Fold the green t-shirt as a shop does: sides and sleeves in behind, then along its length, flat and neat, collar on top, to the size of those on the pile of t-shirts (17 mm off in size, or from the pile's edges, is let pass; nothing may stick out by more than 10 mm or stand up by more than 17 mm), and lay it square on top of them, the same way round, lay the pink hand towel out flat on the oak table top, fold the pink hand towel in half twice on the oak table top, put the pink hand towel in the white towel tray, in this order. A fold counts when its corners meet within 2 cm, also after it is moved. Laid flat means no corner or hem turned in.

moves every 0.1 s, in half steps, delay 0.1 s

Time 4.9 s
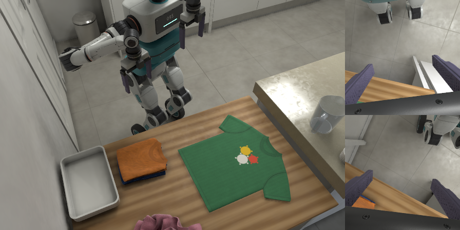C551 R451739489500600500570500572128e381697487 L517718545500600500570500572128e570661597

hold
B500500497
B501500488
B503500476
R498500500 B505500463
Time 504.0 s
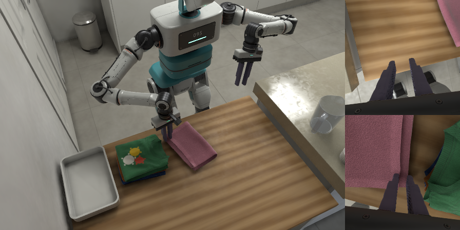C551 R485783439502600497416500446017e413724463 L576743491488594469407478470030e639704558

R498508499
hold
R498500499499500502497
R498490499499500502509
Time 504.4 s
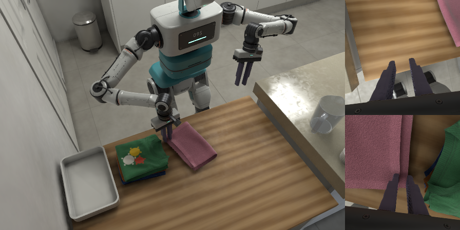C551 R485784438502600497416500446017e413724463 L576743491488594469407478470030e639704558

R502478501500500500500
R507464504
R511452508
R518448512
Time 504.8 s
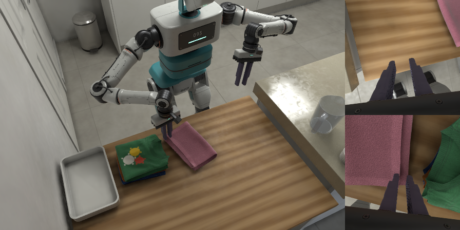C551 R486777439501600497416499446016e414723462 L576743491488594469407478469030e639704558

R518452512
R511472508
R505492503
hold
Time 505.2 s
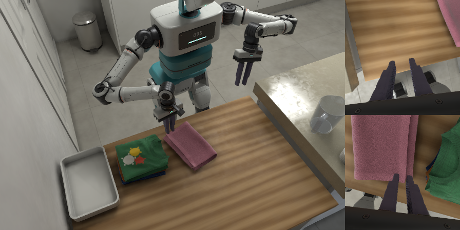C551 R489770441501600497416499446016e417722459 L576743491488594469407478469030e639704558

hold
R500500500
hold
R504502497500500500503
R513504493500498500500
R525506488502496501509e525498484
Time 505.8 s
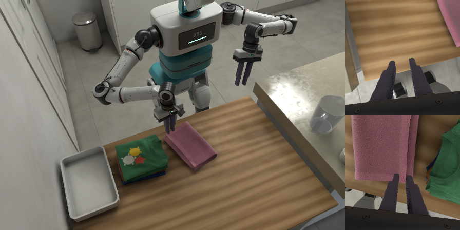C551 R489770441501600497416499446016e417722459 L576743491488594469407478470030e639704558

R535508485502496501500e533492477
R543508480502496501516e540496476
R548510478502496501500
R552512476500496500508
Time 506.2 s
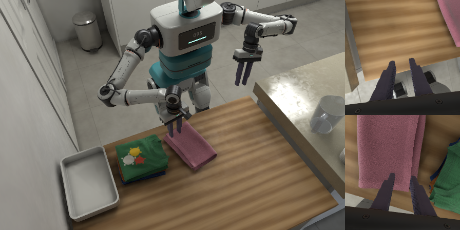C551 R498772437500600499418500443033e427722454 L576743491488594469407478469030e639704558

R552512476500494500500e548498478
R548514478502494501507e543490480
R545516479500496500500
R537522482501496498500
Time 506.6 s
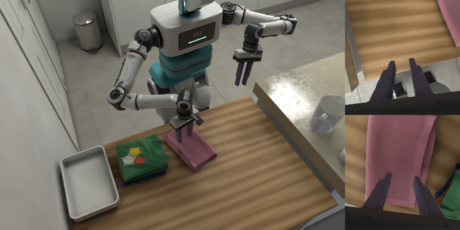C551 R507775432500600500420500440048e436722450 L576743491488594469407478469030e639704558

R526528487 L500500500
R515530492
R507526499
R501522498
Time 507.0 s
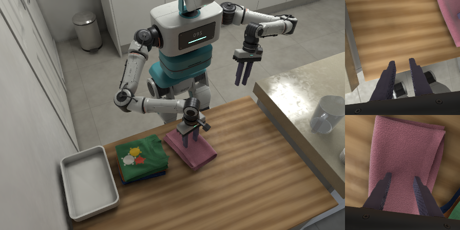C551 R513781430500600500421500439048e442725450 L576743491488594469407478470030e639704558

R498516499
R500512500
R500508500
R502506501
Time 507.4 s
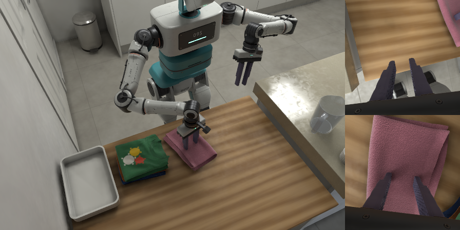C551 R514784429500600500421500439048e441725450 L576743491488594469407478470030e639704558

R505504503
R510504507500502500500
R515504510500504500500
R520502513500504500500
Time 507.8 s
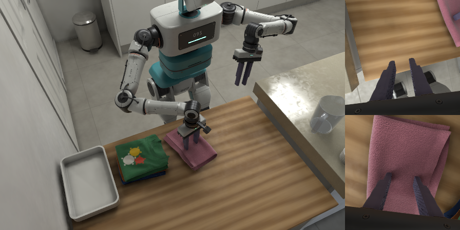C551 R514784430500600500420500440048e442726450 L576743491488594469407478470030e639704558

R523502512500504500500
R521504511500504500500
R518504510
R511502508503502499503
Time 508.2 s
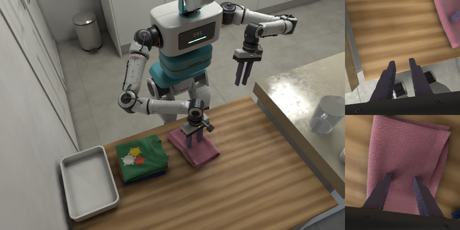C551 R518784432500600499419500442048e446727449 L576743491488594469407478469030e639704558

R506502506503502499503
hold
R502504501500500500497
hold
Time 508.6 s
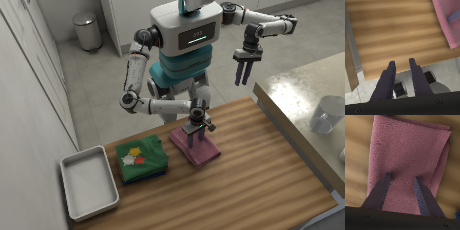C551 R520784433500600500418500443048e447727449 L576743491488594469407478470030e639704558

hold
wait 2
R506502506500502500500
R511502508500504500503
R520504513500504500500
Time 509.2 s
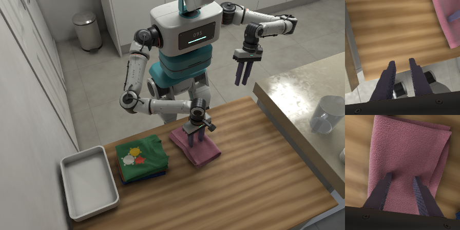C551 R520784433500600500418500443048e447727449 L576743491488594469407478470030e639704558

R526504514500504500500
R531502519500506500500
R532502520501508498503
R532504520501508498500
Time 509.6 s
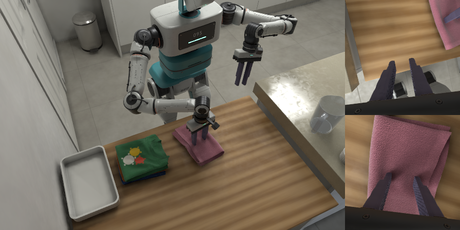C551 R525784436500600499416499446048e452728449 L576743491488594469407478469030e639704558

R532504520500508500497
R534502521500508500500
R534502521503508499500
R535502519503508499500
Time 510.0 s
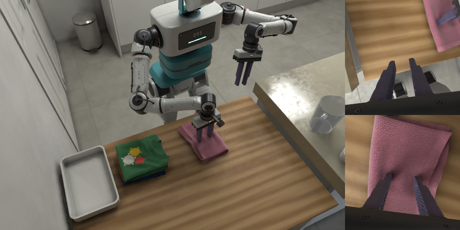C551 R532784440500600499413499452048e458729449 L576743491488594469407478470030e639704558

R535502519500506500500
R534502521500506500500
R532504520500508500503
R531504519501508498500
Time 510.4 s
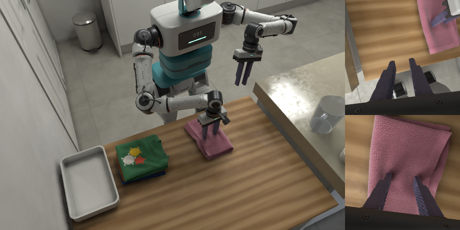C551 R539784444499600500410500456048e465729450 L576743491488594469407478470030e639704558

R529502518501506498500
R525502513500504500500
R518502510500504500497
R508492507
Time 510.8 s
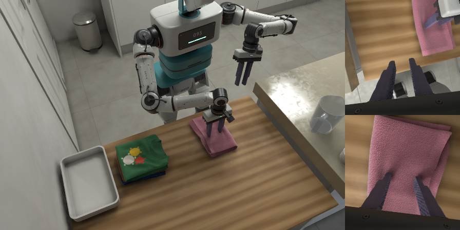C551 R544784447500600500408500460051e471730451 L576743491488594469407478470030e639704558

R503478504e498482492
R492468502501500498508e484468484
R477462501500500496497e469464481
R460464503501500494500e449476486
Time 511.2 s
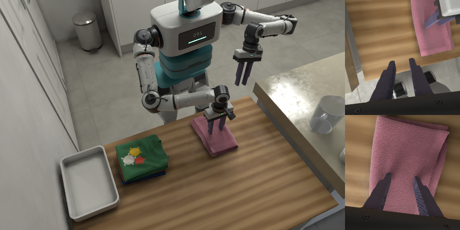C551 R545780448500600500408500461048e470726449 L576743491488594469407478470030e639704558

R448468504504500493493
R439474503505500491500
R435478506503500490489
R435480506502500492500
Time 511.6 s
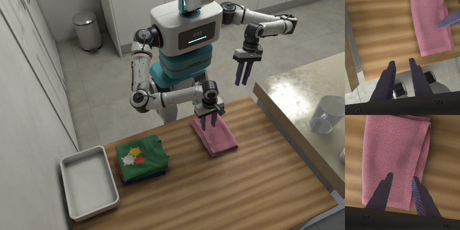C551 R534773449506600501408506461042e457723447 L576743491488594469407478470030e639704558

R435482506504500493496
R434486505505500491500
R432490504503500490496
R432492504502500492500
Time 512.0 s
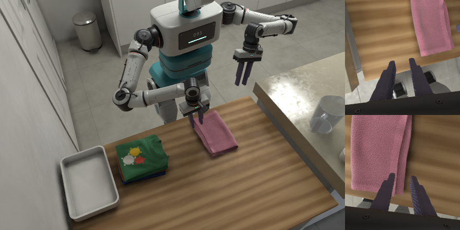C551 R520769450513599503409514462034e438722450 L576743491488594469407478470030e639704558

R433492507504500493497
R436494504505500491500
R442496502502500492500
R455496503501500494500
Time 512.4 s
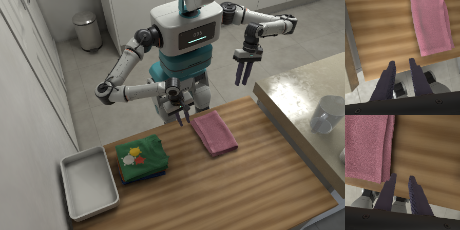C551 R505768451520598505410521462027e419718457 L576743491488594469407478470030e639704558

R470496504502500496500
R485500503
R496500500500500500497
R500500500500500500497
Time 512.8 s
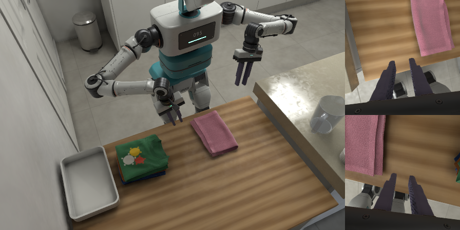C551 R498767452524597506411524462027e409714463 L576743491488594469407478470030e639704558

R501500498500500500497
hold
hold
hold
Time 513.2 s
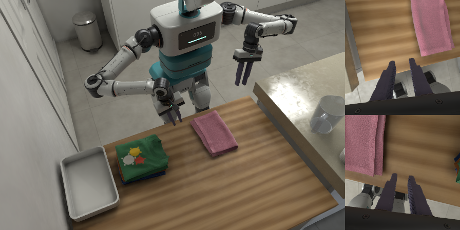C551 R498767452524597506411524462024e409714463 L576743491488594469407478470030e639704558

hold
hold
R498500499
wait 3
R495498497 L489506494503500499500
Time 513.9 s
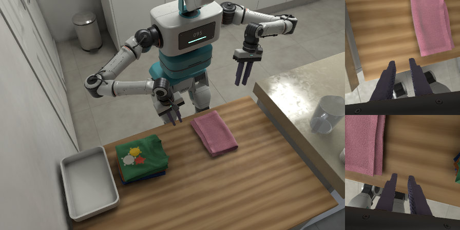C551 R498767451524597506411524462024e409714463 L576743491488594469407478470030e639704558

R489494496 L477512488504500497503
R480490491 L463520480507500495500
R475486491 L453526474510498494504
R469484490 L443530471510498494500
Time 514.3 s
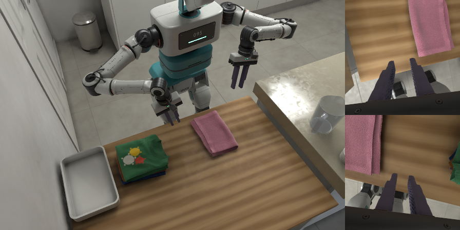C551 R494765450524597506411524462024e406711465 L569747487491596474407483468034e634704545

R467482489 L439532469510498494500e454498418
R467482489 L438532468510498494500
R467482489 L438532468511498492503
R467482489 L439534469513498493500
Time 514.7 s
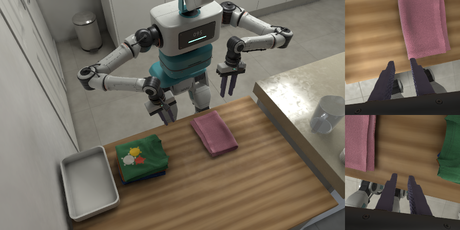C551 R488761448524597506411524462024e402707468 L557754481496598481407489466037e626704532

R469482490 L439534469512498495500
R475486491 L439534469510498494500
R480488491 L439536469510498494504
R485492494 L439538469510498494500
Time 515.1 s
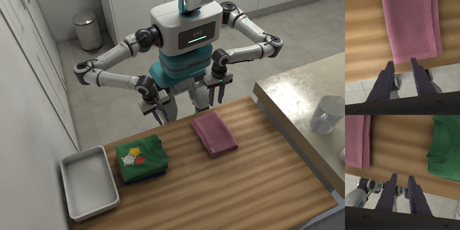C551 R482758446524597506411524462024e398703472 L544761475501600490407498464041e611706517

R492496498 L441540470510498494500
L441540470510498494500
L443540471509498496503
R500500500 L446538473509498496500
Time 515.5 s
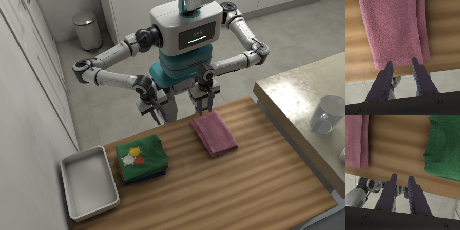C551 R480757445524597506411524462024e397702473 L531770468506600500408506462044e594708507

L451534473507498495500
L461528479505498496500
L474520486503500499500
L488514493
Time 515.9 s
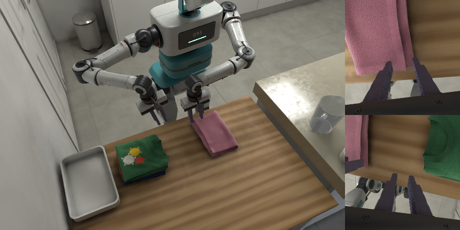C551 R480757445524597506411524462024e397702473 L521777463510599506409511461044e577710503

L496512498500500500500
L500516500
L500520500
L500522500
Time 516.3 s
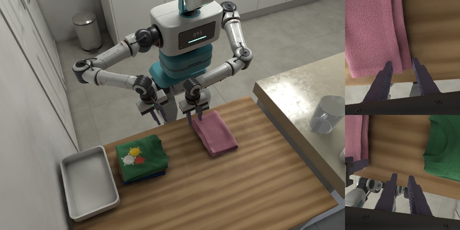C551 R480757445524597506411524462024e397702473 L520780463510599506408511461044e575711503

L501522498
L501518498
L500512500500500500493
L504506502
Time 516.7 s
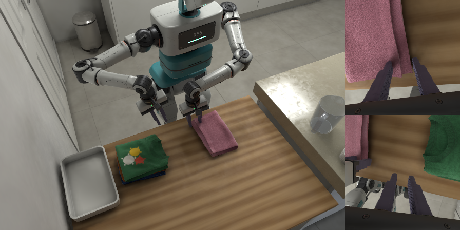C551 R480757445524597506411524462024e397702473 L520784463510599506408511461044e574714503

L505502503500500500490
L507500504
L505500503500500500490
L508500502
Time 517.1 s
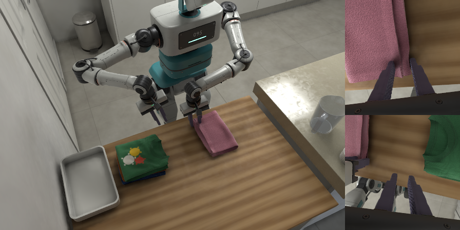C551 R480757445524597506411524462024e397702473 L522785463510599506408511461025e575714503

L506500501500500500494
L507500504
L505500503500500500494
L508500502
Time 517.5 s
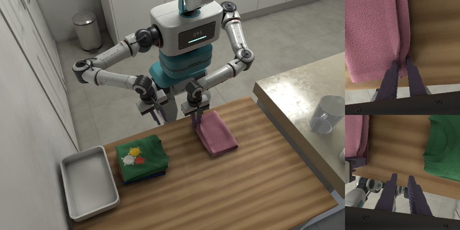C551 R480757445524597506411524462024e397702473 L523784464510599506408511461014e577714503

L506500501500500500495
L505502503
L504502502
L504502502
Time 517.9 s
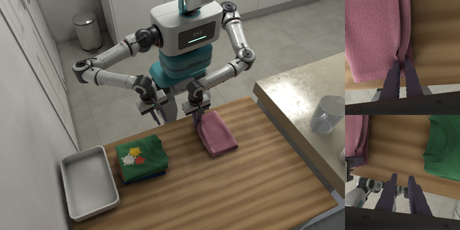C551 R480757445524597506411524462024e397702473 L524784464510599506408511461011e578714504

hold
L502502501500500500494
L503502499500500500494
hold
